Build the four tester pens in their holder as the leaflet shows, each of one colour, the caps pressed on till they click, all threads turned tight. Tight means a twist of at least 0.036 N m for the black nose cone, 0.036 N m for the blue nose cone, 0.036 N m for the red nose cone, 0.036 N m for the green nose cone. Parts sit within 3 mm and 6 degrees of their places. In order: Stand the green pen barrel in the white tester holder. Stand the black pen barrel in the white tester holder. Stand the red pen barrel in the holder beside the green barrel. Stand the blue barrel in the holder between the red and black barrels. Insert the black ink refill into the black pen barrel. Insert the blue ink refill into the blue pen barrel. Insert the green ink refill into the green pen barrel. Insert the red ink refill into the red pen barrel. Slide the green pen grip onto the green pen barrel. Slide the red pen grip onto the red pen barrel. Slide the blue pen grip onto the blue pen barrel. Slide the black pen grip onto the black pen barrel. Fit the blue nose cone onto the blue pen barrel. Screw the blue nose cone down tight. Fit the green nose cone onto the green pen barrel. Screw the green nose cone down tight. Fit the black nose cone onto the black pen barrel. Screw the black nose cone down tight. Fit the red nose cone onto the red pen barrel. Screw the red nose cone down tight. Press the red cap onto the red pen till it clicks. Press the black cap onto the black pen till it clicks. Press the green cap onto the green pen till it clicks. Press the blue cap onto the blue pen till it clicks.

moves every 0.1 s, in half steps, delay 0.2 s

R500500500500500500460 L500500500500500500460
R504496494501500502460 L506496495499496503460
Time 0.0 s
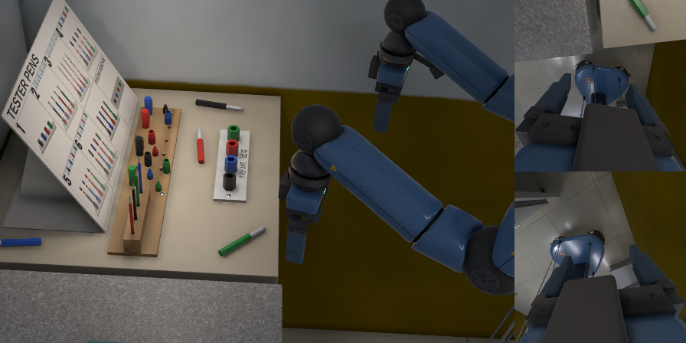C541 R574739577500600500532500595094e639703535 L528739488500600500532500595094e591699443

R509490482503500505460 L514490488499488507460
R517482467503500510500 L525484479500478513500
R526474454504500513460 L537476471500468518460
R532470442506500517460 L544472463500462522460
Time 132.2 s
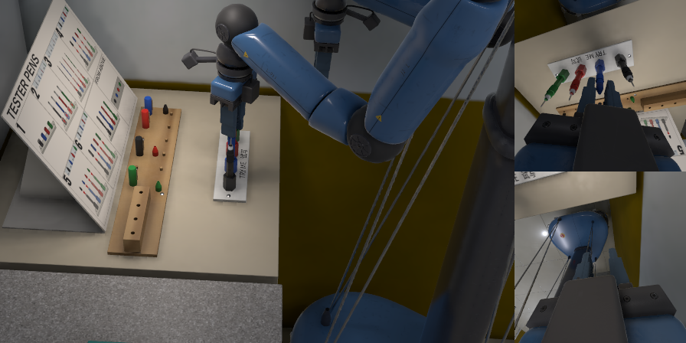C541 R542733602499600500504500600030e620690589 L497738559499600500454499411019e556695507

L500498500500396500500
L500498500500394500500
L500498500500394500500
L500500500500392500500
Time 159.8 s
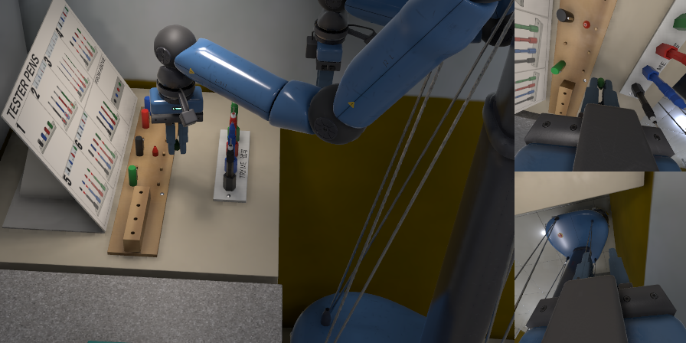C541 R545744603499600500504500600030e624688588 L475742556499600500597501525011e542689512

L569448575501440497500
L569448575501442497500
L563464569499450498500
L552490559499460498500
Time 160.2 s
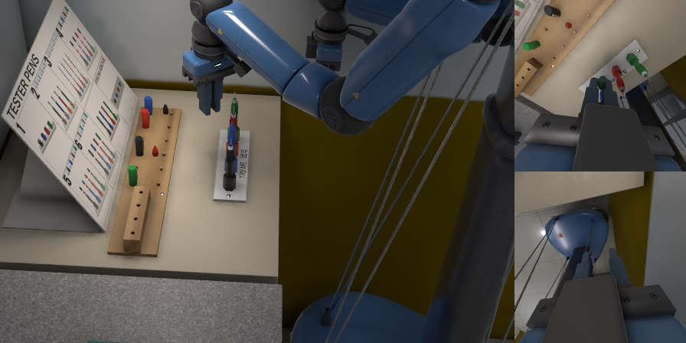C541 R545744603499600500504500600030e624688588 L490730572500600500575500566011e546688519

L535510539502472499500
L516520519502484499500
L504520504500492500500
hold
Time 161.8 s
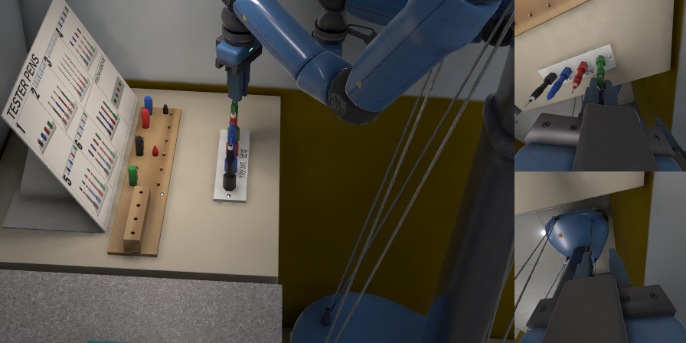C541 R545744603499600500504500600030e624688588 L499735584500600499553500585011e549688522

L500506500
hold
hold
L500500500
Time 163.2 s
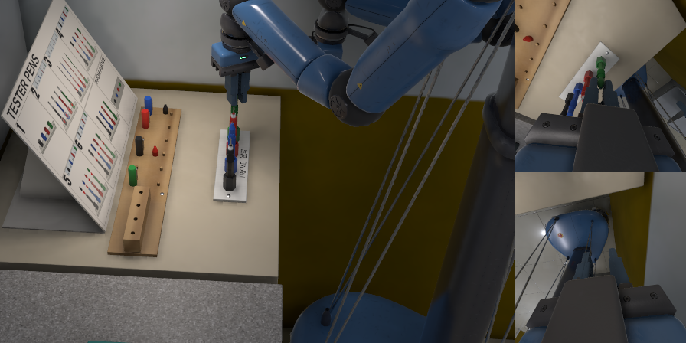C541 R545744603499600500504500600030e624688588 L498737583500600500596500526011e549688522

L494502501498604501500
L495502503498604501500
L496502504500604500500
L496502504500604500500
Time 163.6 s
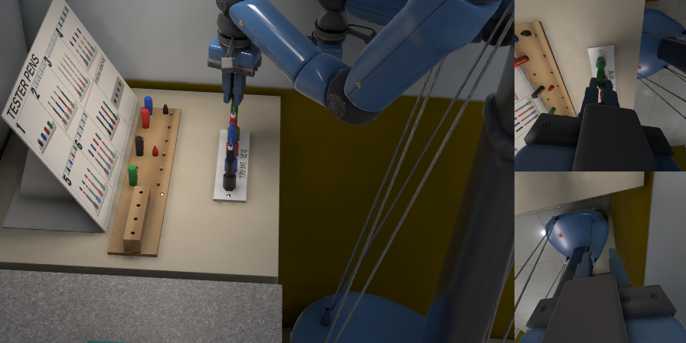C541 R545744603499600500504500600030e624688588 L497737583500600499586500449011e548688522

L496502504501604502500
L496502506501604502500
L499502507500604500500
L501502506500604500500
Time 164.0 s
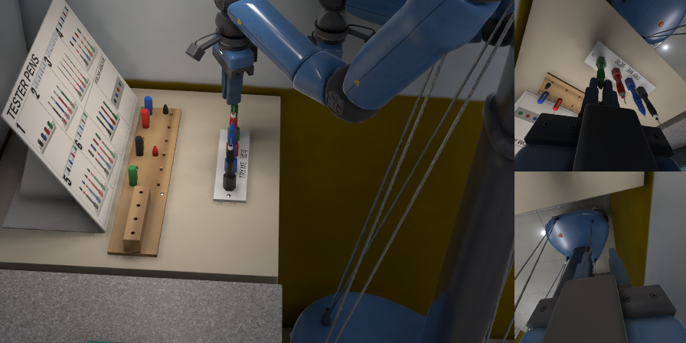C541 R545744603499600500504500600030e624688588 L496737584499600500522500403011e547687523

L502502508501606502500
L504502507500598500500
L502502504500558500500
L500502500500520500500
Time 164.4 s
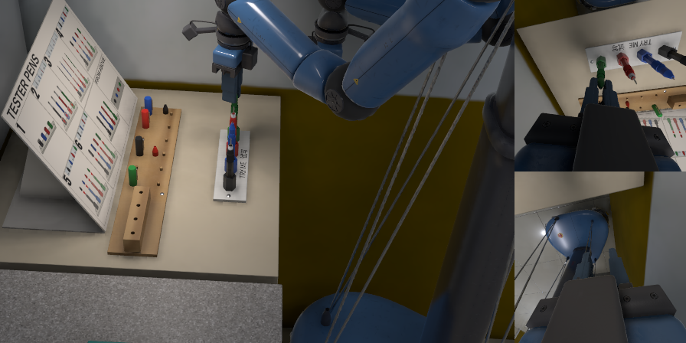C541 R545744603499600500504500600030e624688588 L496737586499600500447500415011e547687524

L500502500
hold
L500502500500498500510
L500502500500498500507
hold
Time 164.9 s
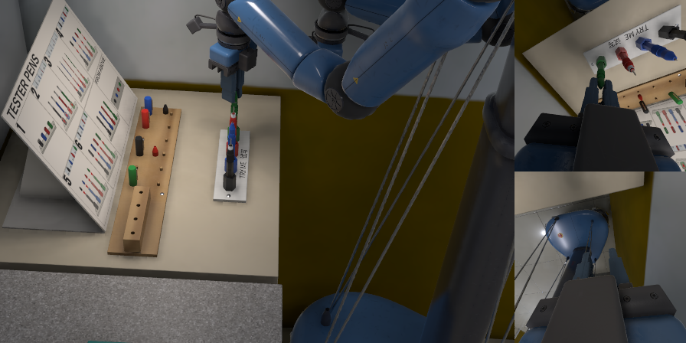C541 R545744603499600500504500600030e624688588 L496738586499600500439500421011e547687524

hold
hold
hold
L500498500500492500500
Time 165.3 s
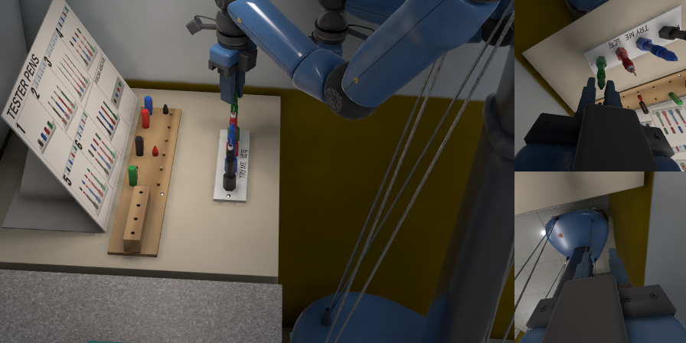C541 R545744603499600500504500600030e624688588 L496738586499600500439500420018e547687524

L500498496500454500500
L499498494500414500500
L499500494500396500500
L499500494501392502500
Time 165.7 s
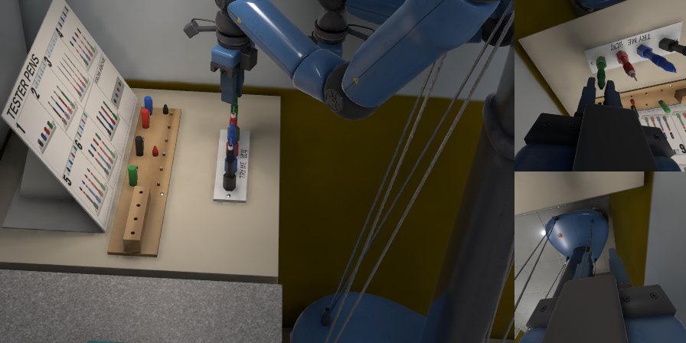C541 R545744603499600500504500600030e624688588 L496738585499600500470500405018e547687524

L502500495500394500500
L504498496500394500500
L504498496500394500500
L504500496500394500500
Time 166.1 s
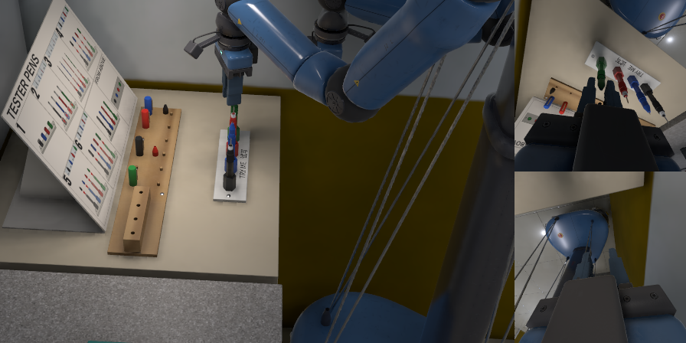C541 R545744603499600500504500600030e624688588 L497738584499600500550500414018e548687523

L505500497500392500500
L506500499500392500500
L504500500500394500500
L504500500500394500500
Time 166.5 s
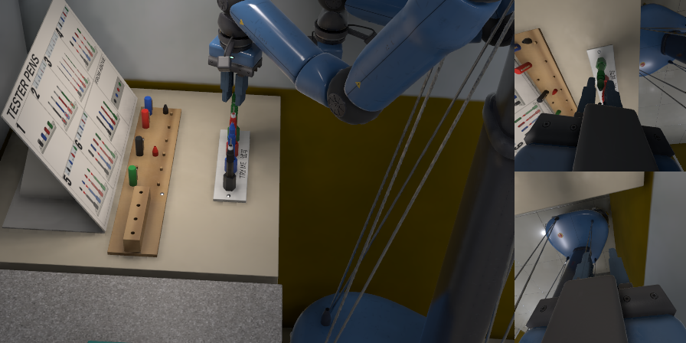C541 R545744603499600500504500600030e624688588 L498738583499600499598500479018e548688522

L504500503500394500500
L504498503502392499500
L502498504502392499500
L501500502499394498500
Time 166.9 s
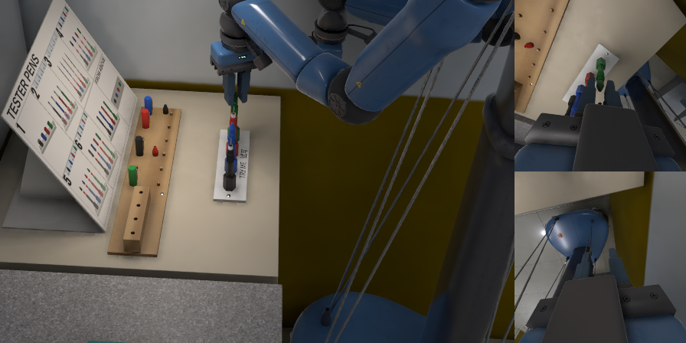C541 R545744603499600500504500600030e624688588 L498738584500600499587501549018e548688522

L502500504499394498500
L500500504500392500500
L499500503500392500500
L498500501500394500500
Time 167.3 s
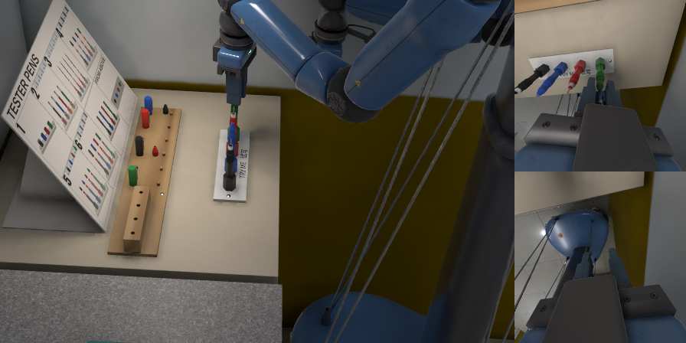C541 R545744603499600500504500600030e624688588 L499738585501600500513500599018e548688523

L498500501500394500500
L498498501500392500500
L498498501500392500500
L498500501500394500500
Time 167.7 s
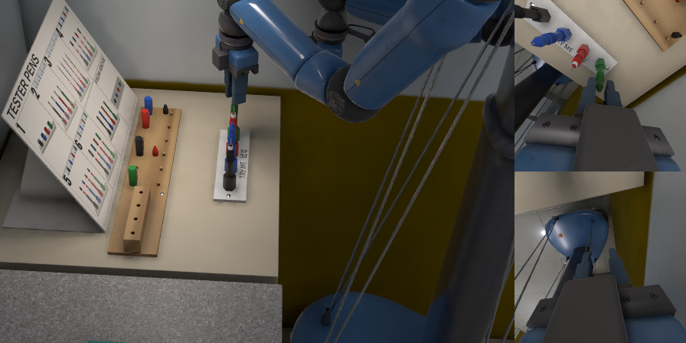C541 R545744603499600500504500600030e624688588 L498738585501600500435500576018e548687523

L499500498500394500500
L499500498501394502500
L499500498501394502500
L500500500500400500500
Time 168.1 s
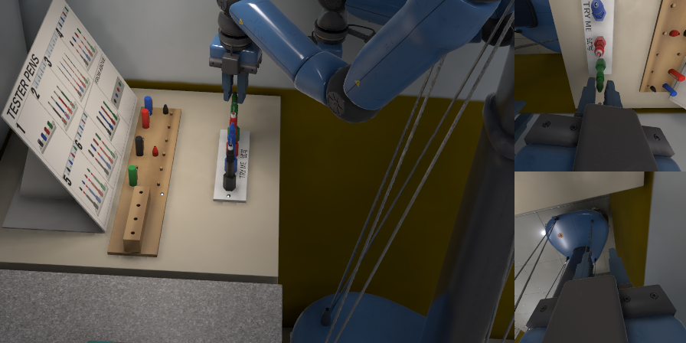C541 R545744603499600500504500600030e624688588 L498738585500600501401500514018e548687523

L500498500500438500500
L500498500500480500500
hold
hold
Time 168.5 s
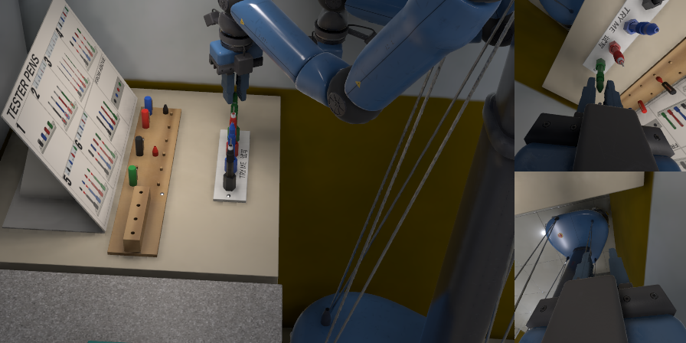C541 R545744603499600500504500600030e624688588 L498737585499600501410500457018e548688523

L500500500500500500496
hold
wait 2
L502500499500502500496
hold
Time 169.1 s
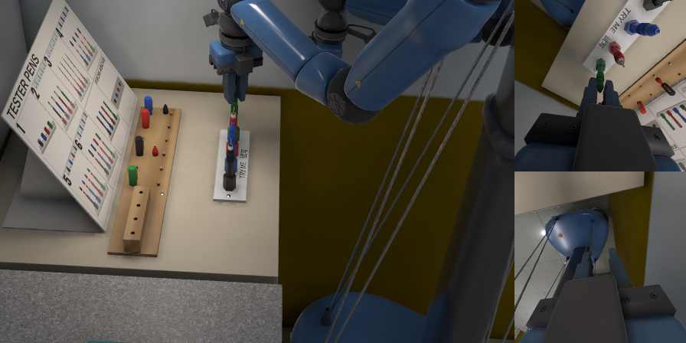C541 R545744603499600500504500600030e624688588 L498738585500600501410500457014e548688523

L500500500500500500497
hold
L500500500500508500500
L500500500500546500500
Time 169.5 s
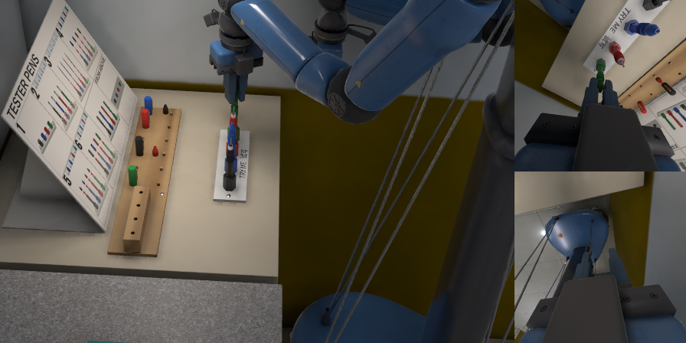C541 R545744603499600500504500600030e624688588 L498738585500600501409500458012e548688523

L500500500500586500500
L500500500500604500500
L500500500500606500500
L500500500500606500500
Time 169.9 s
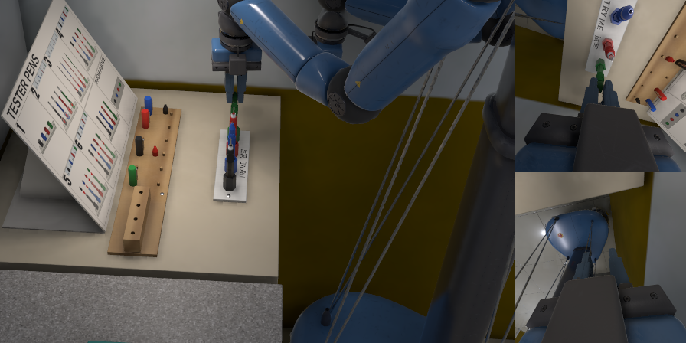C541 R545744603499600500504500600030e624688588 L498738585500600501401500512012e548688523

L500500500500606500500
L500500500500606500500
L500500500500608500500
L500500500500608500500
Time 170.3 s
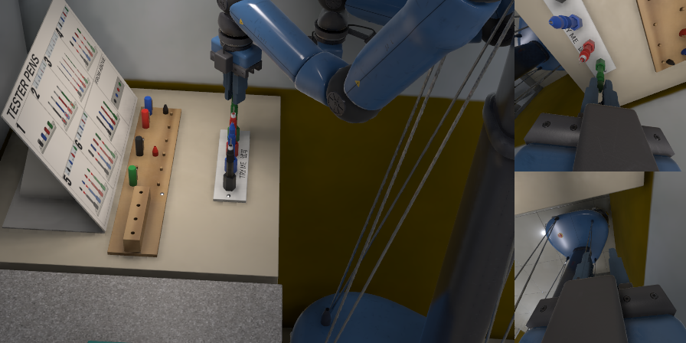C541 R545744603499600500504500600030e624688588 L498738585501600500441500581012e548687523

L500500500500606500500
L500500500501606502500
L500500500501606502500
L500500500500606500500
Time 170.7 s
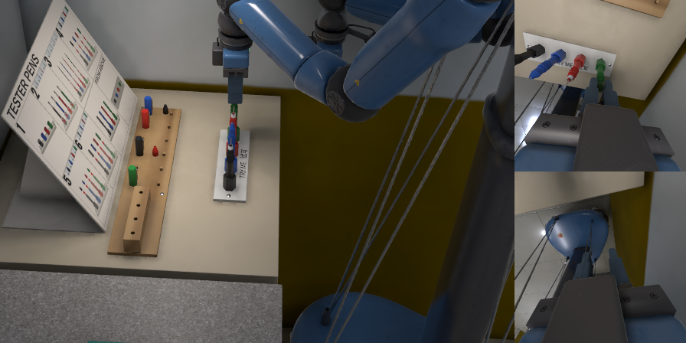C541 R545744603499600500504500600030e624688588 L498738585501600500520500598012e548687523

L500500500500608500500
L500500500500608500500
L498500501500606500500
L498500501500606500500
